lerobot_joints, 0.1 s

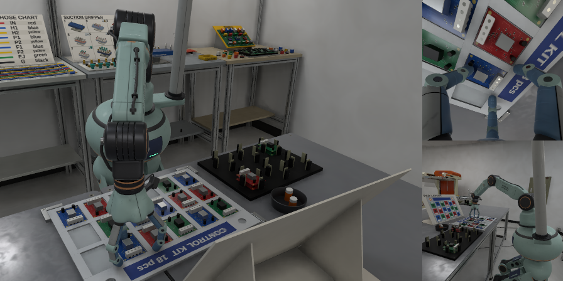R joints 25 50 64 5 56 -29, 556 -269 9, 1 0 -100, 100 3 1, 79, tips 0 -47 147, 43 25 146, -40 23 146. Torso joints 187. Base. Camera 1119 -484 528, -74 54 -40, 57 82 5
{"j1.pos": 24.7, "j2.pos": 50.4, "j3.pos": 64.0, "j4.pos": 5.4, "j5.pos": 55.7, "j6.pos": -29.3, "grip.pos": 56, "thumb_x.pos": 0.0, "thumb_y.pos": -46.8, "thumb_z.pos": 146.9, "index_x.pos": 42.9, "index_y.pos": 24.9, "index_z.pos": 146.0, "middle_x.pos": -40.3, "middle_y.pos": 22.9, "middle_z.pos": 146.4, "t1.pos": 186.6, "forward.pos": 0.0, "left.pos": 0.0, "turn_left.pos": 0.0}

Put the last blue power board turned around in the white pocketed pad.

{"j1.pos": 24.7, "j2.pos": 50.1, "j3.pos": 64.0, "j4.pos": 5.4, "j5.pos": 56.0, "j6.pos": -29.3, "grip.pos": 54, "thumb_x.pos": 0.0, "thumb_y.pos": -44.3, "thumb_z.pos": 146.4, "index_x.pos": 41.9, "index_y.pos": 23.9, "index_z.pos": 146.0, "middle_x.pos": -39.1, "middle_y.pos": 22.3, "middle_z.pos": 146.6, "t1.pos": 186.6, "forward.pos": 0.0, "left.pos": 0.1, "turn_left.pos": 0.0}
